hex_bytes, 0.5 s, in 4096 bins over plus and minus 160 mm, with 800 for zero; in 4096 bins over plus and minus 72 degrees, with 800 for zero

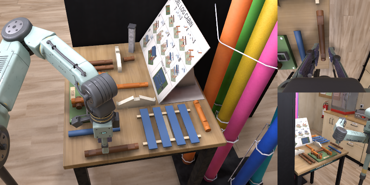R -83 708 443, -1 100 0, 13 0 -99, 29. Base. Camera 773, 2 73 69, 100 -3 0

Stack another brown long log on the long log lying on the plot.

8BE7C48C37FA80C7BFC11800800800
